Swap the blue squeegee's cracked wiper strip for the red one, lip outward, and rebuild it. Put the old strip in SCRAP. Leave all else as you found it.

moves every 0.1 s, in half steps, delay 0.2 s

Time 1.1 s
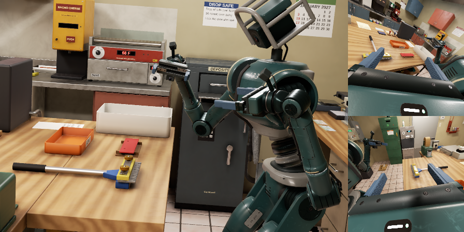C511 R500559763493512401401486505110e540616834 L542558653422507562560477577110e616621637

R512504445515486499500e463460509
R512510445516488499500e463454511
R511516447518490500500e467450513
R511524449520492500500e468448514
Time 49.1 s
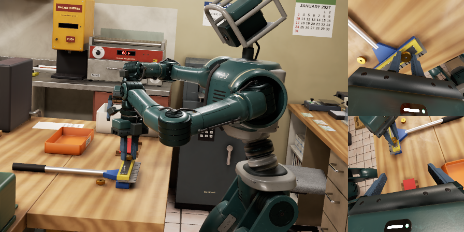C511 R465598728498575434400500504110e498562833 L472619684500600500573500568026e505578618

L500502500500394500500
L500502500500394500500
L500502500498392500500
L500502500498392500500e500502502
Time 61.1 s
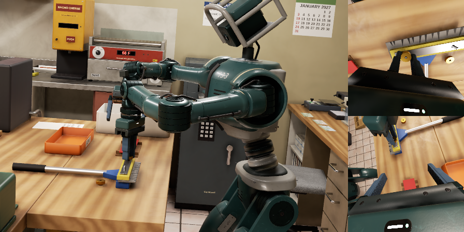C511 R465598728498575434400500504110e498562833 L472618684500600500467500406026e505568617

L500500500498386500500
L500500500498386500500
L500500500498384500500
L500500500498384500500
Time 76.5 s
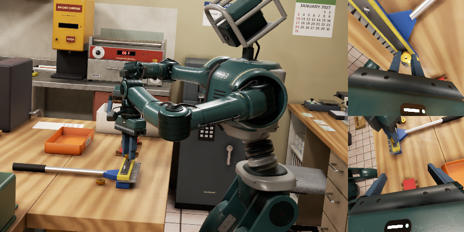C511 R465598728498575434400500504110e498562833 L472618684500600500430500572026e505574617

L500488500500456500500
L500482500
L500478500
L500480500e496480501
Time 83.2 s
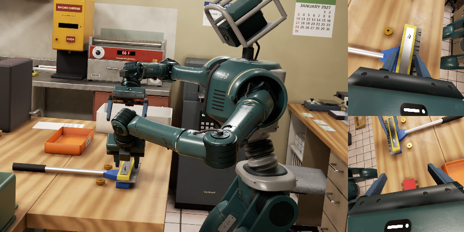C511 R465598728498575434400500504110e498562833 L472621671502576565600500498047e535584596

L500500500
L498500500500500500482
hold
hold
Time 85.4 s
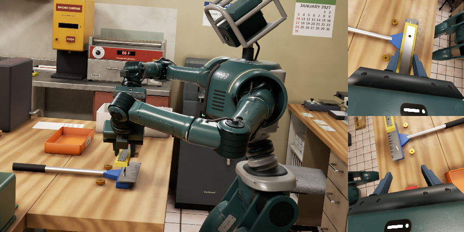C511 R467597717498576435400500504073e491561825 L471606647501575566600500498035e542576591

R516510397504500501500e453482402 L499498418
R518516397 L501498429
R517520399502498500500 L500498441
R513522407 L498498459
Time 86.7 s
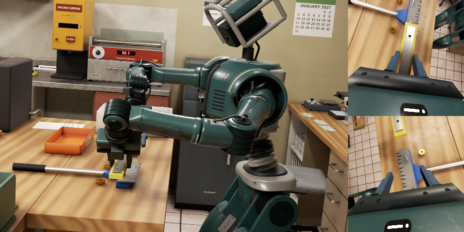C511 R475605669499578438400500502072e473560779 L471605618501576565600500498035e544573589

hold
R500510498500500500491
R503522496
R504536493500498500500
R504548491
R504554491500498500500
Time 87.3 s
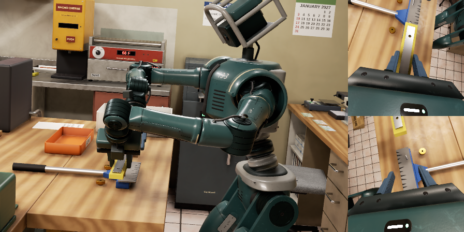C511 R475608668499578438400500501063e473562779 L471605618501576565600500498035e544573589

R504552493
R503540496
R502532498
R500524498
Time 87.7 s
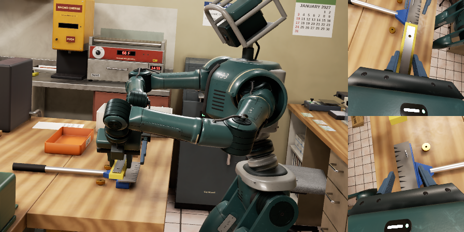C511 R476619666500578438400500500063e473568776 L471605618501576565600500498035e544573589

R500520500
R500510500e500498500
hold
hold
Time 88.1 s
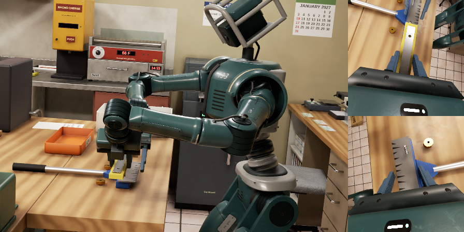C511 R476624666500578438400500500063e473571776 L471605618501576565600500498035e544573589

R500500500500500498482
hold
hold
hold
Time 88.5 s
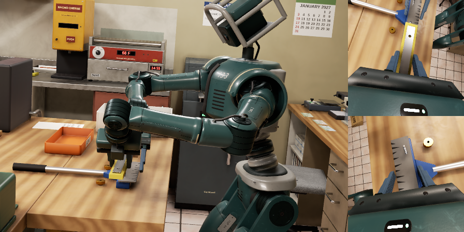C511 R476624666500578438400501500057e473570776 L471605618501576565600500498035e544573589

hold
hold
hold
hold
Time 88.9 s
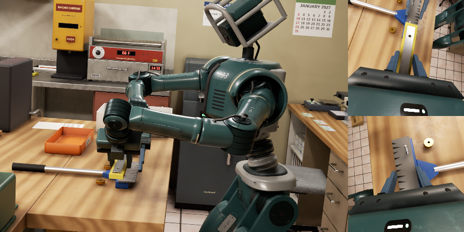C511 R476624666500578438400500500051e473570776 L471605618501576565600500498035e544573589

hold
R500502502500500500490
hold
hold
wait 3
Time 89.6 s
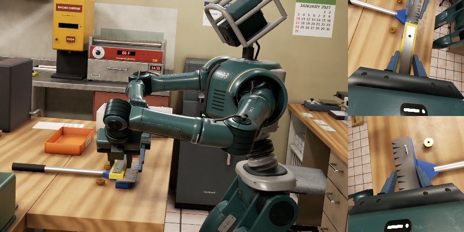C511 R476624666500578437400500500051e473571776 L471605618501576565600500498035e544573589

hold
R500490500
R500478500
R500464500
R500458500
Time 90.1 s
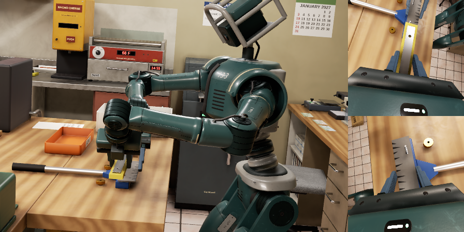C511 R476623666501578438400500500051e473570776 L471605618501576565600500498035e544573589

R500448500
R499446504
R482454529
R461466557
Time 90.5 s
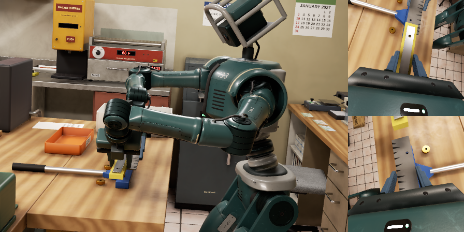C511 R476613667500578438400500500051e473566776 L471605618501576565600500498035e544573589

R447482577
R443496584
R443502584
R443502584
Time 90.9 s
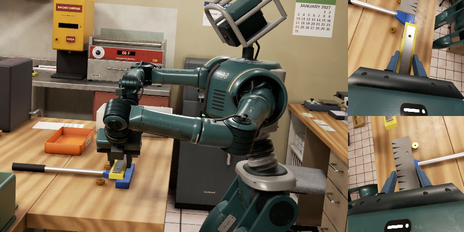C511 R467607680500578438400500500051e473563787 L471605618501576565600500498035e544573589

R441504586500502500500e521500566
R443502584e522498560
R443500584e523506554
R443502584
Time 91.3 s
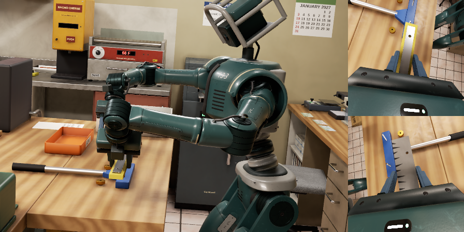C511 R454608698500578438400500501051e478564803 L471605618501576565600500498035e544573589

R441504586
R443504584
R443502584
R441500586500502502500
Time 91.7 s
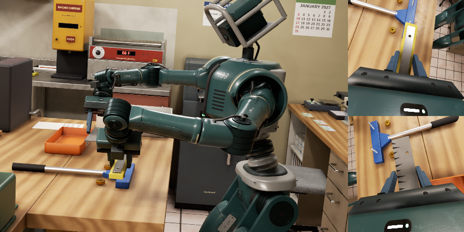C511 R442609717500578438400501501051e483566814 L471605618501576565600500498035e544573589

R443502584
R443502584
R444502582
R444502582
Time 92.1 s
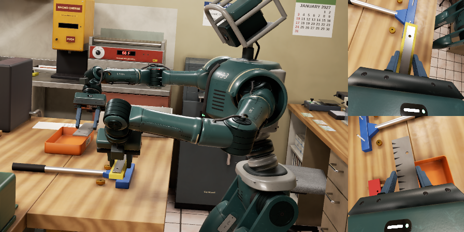C511 R429609736499578437400500502051e487568819 L471605618501576565600500498035e544573589

R449504575502502500500
R456502562
R468500546
R479500530
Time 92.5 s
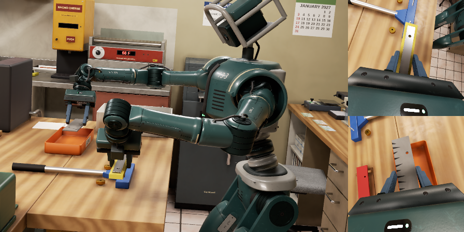C511 R417610753499578438400500502051e487568820 L471605618501576565600500498035e544573589

R488500516
hold
hold
hold
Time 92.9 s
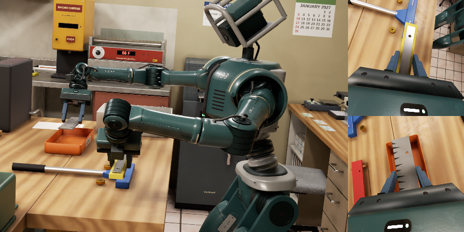C511 R413610759499579438400500502051e485568818 L471605618501576565600500498035e544573589

hold
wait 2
R500512498
R503528496498498500500
R503550496
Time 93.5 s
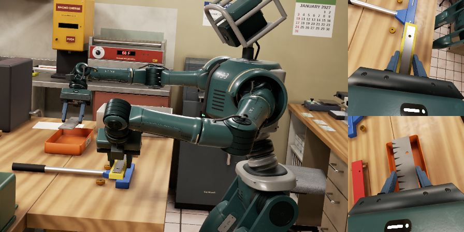C511 R413610759498579438400500502051e485568818 L471605618501576565600500498035e544573589

R501564496500498500500e499518494
R501564496
R500552498
R500538500
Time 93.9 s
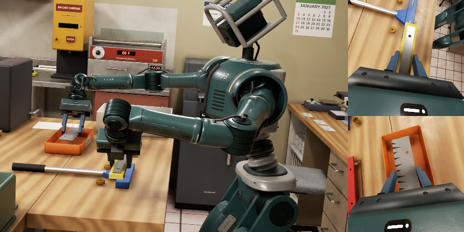C511 R414622758500578438400501501051e485572817 L471605618501576565600500498035e544573589

R500526502500500500511
R500514500
hold
hold
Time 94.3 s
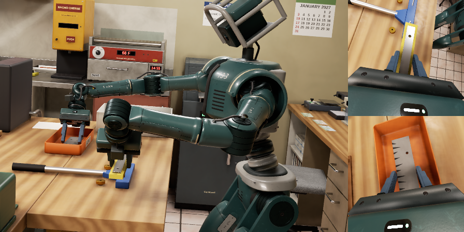C511 R414629758500578438400501501056e485575815 L471605618501576565600500498035e544573589

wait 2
R500486502
R500470502
R500444500
R506424499500500500510
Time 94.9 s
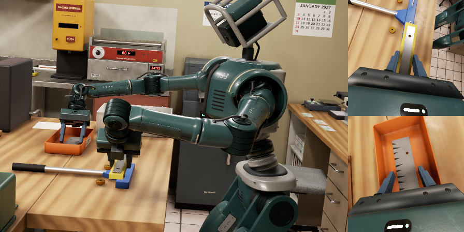C511 R414629758500578438400501501062e485575815 L471605618501576565600500498035e544573589

R526418501
R553430503
R579458504498500500500
R597488504496500499500
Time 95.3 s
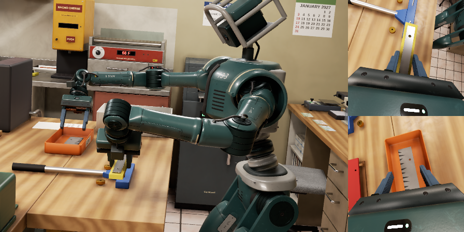C511 R416614758500578438400500501072e487569820 L471605618501576565600500498035e544573589

R607500504496500499500
R607502504496502499500
R605502504496502499500
R605502504496500499500
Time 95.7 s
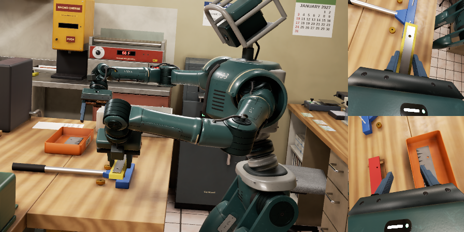C511 R436608759499577437400500502072e500567835 L471605618501576565600500498035e544573589

R597504504496500499500
R587502504
R563502503
R538502502498500500500
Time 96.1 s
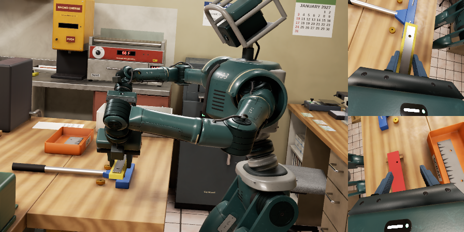C511 R458608760498576435400500503072e517565846 L471605618501576565600500498035e544573589

R516502499
hold
R500500500
hold
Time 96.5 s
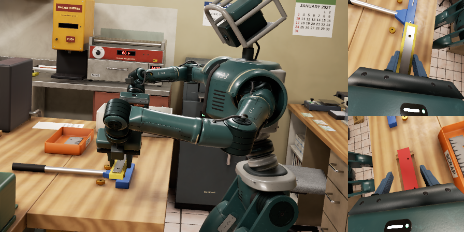C511 R468608760497575434400500504072e524564849 L471605618501576565600500498035e544573589

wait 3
R500508498500500500491
R501518494500498500500
R500534490
R499546487500498500500
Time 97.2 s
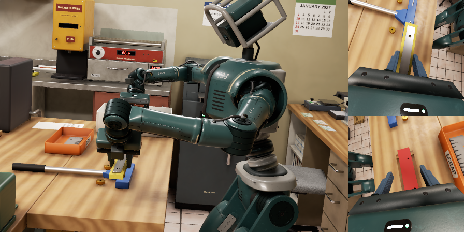C511 R468609760498575434400500503068e524564849 L471605618501576565600500498035e544573589

R499550487502498500500
R500546490502498500500e483506492
R499538494
R499530496
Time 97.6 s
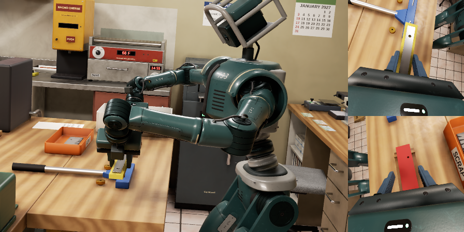C511 R468618757499575434400500502063e521566847 L471605618501576565600500498035e544573589

R500524500
R500518500
R500510500
hold
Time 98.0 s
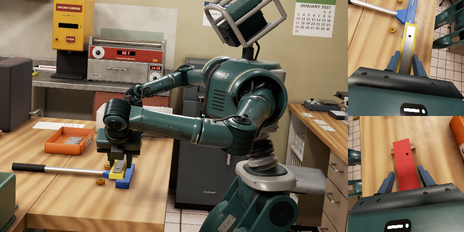C511 R468625756499575434400500501063e519568846 L471605618501576565600500498035e544573589

hold
R500498500500500500482
hold
R500500500
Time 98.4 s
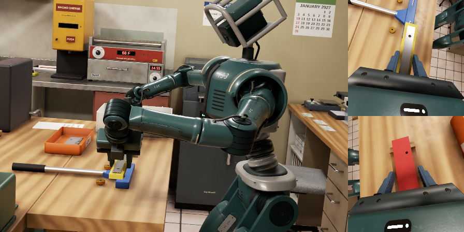C511 R468626756499575434400500501063e519568846 L471605618501576565600500498035e544573589

hold
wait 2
R500488500500500500490
R500472500
R502446498
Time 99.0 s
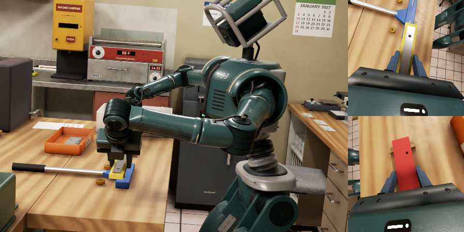C511 R468626756499575434400500501051e519568846 L471605618501576565600500498035e544573589

R504428493
R507432467
R513446439
R516472415
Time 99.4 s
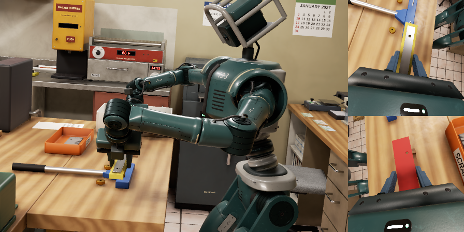C511 R468616756499575434400500501051e520566847 L471605618501576565600500498035e544573589

R519494402498498500500e431508459
R520504396e423508447
R519504398500500500500e423510439
R519504398e423510429
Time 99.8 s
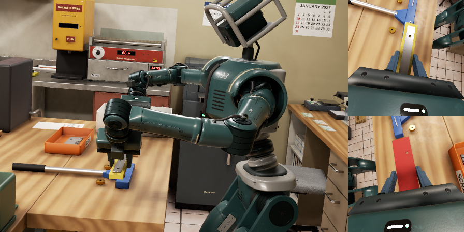C511 R472609738500575434400500500051e509567841 L471605618501576565600500498035e544573589

R520504396e426508423
R520504396e431508418
R520502396e437506411
R520504396
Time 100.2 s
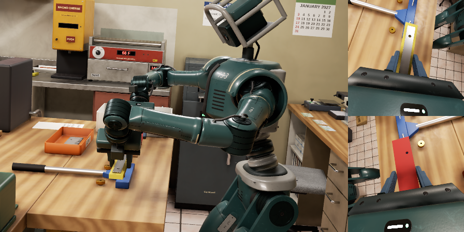C511 R476610716500575434400500500051e492569826 L471605618501576565600500498035e544573589

R519504398500500500500
R521504398
R521504400
R518504404
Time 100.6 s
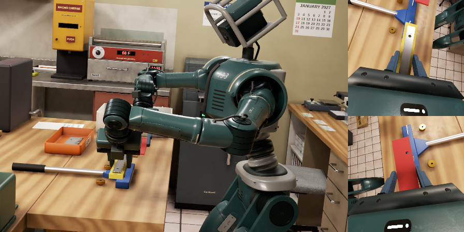C511 R481611692500575434400500500051e479570804 L471605618501576565600500498035e544573589

R516504415
R511502439e494500441
R505500464e497496465
R501498484e499498485
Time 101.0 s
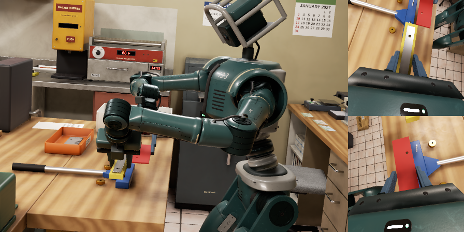C511 R485611671500575434400500500051e474572783 L471605618501576565600500498035e544573589

Re499498494
hold
hold
hold
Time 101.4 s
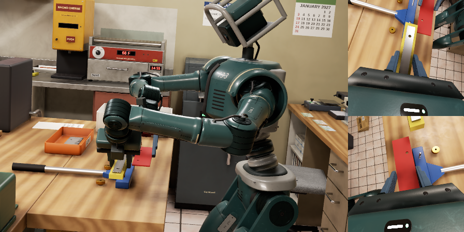C511 R486611666500575434400500500051e473571777 L471605618501576565600500498035e544573589

hold
hold
R492502500
R480502500
R463504500
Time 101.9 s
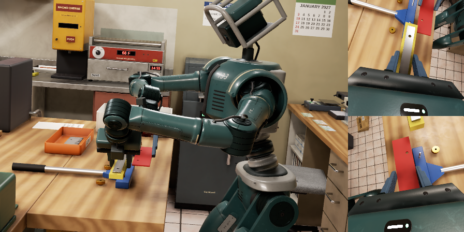C511 R486611666500575434400500500051e473571778 L471605618501576565600500498035e544574589

R455506501
R465508501
R482512500
R492514500
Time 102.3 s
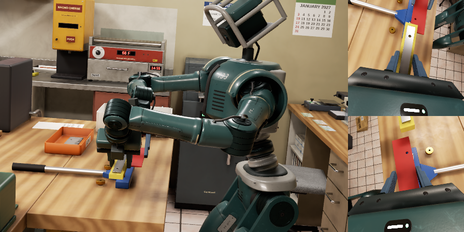C511 R478613666500575434400500500051e473572778 L471605618501576565600500498035e544574589

R498518500
R500520500
R500522500
R500526500
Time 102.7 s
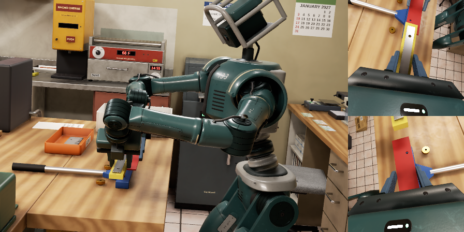C511 R476616666500575434400500500051e474574779 L471605618501576565600500498035e544574589

R500528500
R500526500
R500522500
R502512500
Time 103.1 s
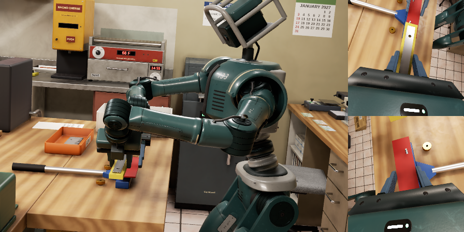C511 R476621666500575434400500500051e474577778 L471605618501576565600500498035e544574589

hold
hold
hold
hold
R500502500500500498513
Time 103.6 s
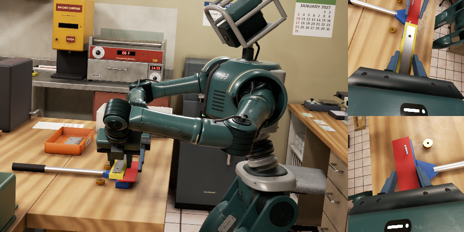C511 R476624666500575434400500500051e475579778 L471605618501576565600500498035e544574589

hold
R498502500500500500500
hold
hold
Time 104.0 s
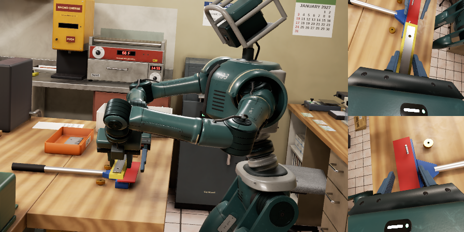C511 R476624666500575434400500500064e475579778 L471605618501576565600500498035e544574589

hold
R500490502
R499476506
R499452514
R501434525
R500432547e498460547
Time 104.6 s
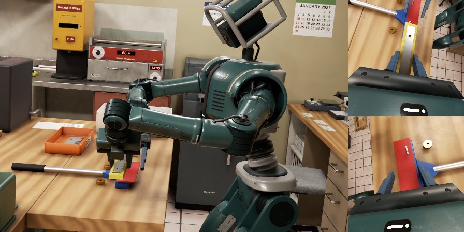C511 R476622667500575434400500500064e474577779 L471605618501576565600500498035e544574589

R502442570e504460568
R500462588 L500500508
R500478598 L502500519
R500486598 L507500534
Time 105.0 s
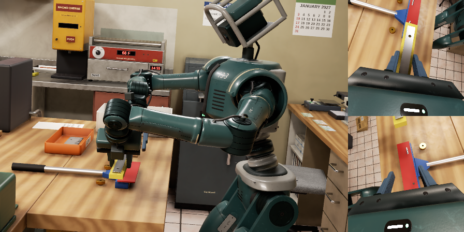C511 R476608677500575434400500500064e474569789 L471605618501576565600500498035e544573589

R499488600 L512502550
R499488600 L513504566
R501488600 L515504577
R501488600 L516504581
